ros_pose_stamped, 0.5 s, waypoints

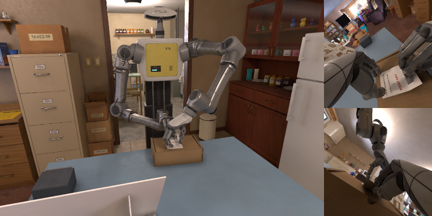R 528 -27 99, 82 -3 -57, 57 -2 82, 0, tips 18 45 133, 25 58 135, 6 58 134, -11 56 130. L 616 -32 109, 0 -1 -100, -17 99 -1, 38, tips 14 -23 134, 25 -77 136, 6 -78 136, -12 -78 131. Base. Camera 1403 -227 542, -94 16 -31, 18 98 -2
right_pose: {position: {x: 0.5282, y: -0.0269, z: 0.0986}, orientation: {x: 0.639, y: 0.614, z: 0.323, w: 0.333}}
right_gripper: {position: 0.0000}
right_thumb: {thumb_x: 0.0178, thumb_y: 0.0454, thumb_z: 0.1333}
right_index: {index_x: 0.0246, index_y: 0.0577, index_z: 0.1345}
right_middle: {middle_x: 0.0061, middle_y: 0.0584, middle_z: 0.1343}
right_ring: {ring_x: -0.0114, ring_y: 0.0557, ring_z: 0.1303}
left_pose: {position: {x: 0.6164, y: -0.0318, z: 0.1085}, orientation: {x: -0.085, y: 0.996, z: -0.007, w: 0.000}}
left_gripper: {position: 0.0381}
left_thumb: {thumb_x: 0.0141, thumb_y: -0.0234, thumb_z: 0.1344}
left_index: {index_x: 0.0249, index_y: -0.0774, index_z: 0.1356}
left_middle: {middle_x: 0.0064, middle_y: -0.0780, middle_z: 0.1356}
left_ring: {ring_x: -0.0115, ring_y: -0.0780, ring_z: 0.1310}
base: {forward: 0.0000, left: 0.0000, turn_left: 0.000}

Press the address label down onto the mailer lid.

right_pose: {position: {x: 0.5280, y: -0.0266, z: 0.0990}, orientation: {x: 0.639, y: 0.615, z: 0.322, w: 0.332}}
right_thumb: {thumb_x: 0.0127, thumb_y: 0.0545, thumb_z: 0.1297}
right_index: {index_x: 0.0236, index_y: 0.0521, index_z: 0.1321}
right_middle: {middle_x: 0.0063, middle_y: 0.0549, middle_z: 0.1328}
right_ring: {ring_x: -0.0113, ring_y: 0.0552, ring_z: 0.1296}
left_pose: {position: {x: 0.6101, y: -0.0320, z: 0.0880}, orientation: {x: -0.085, y: 0.996, z: -0.008, w: 0.000}}
left_gripper: {position: 0.0380}
left_thumb: {thumb_x: 0.0140, thumb_y: -0.0233, thumb_z: 0.1345}
left_middle: {middle_x: 0.0064, middle_y: -0.0779, middle_z: 0.1356}
left_ring: {ring_x: -0.0115, ring_y: -0.0780, ring_z: 0.1311}
base: {forward: 0.0000, left: 0.0001, turn_left: 0.000}
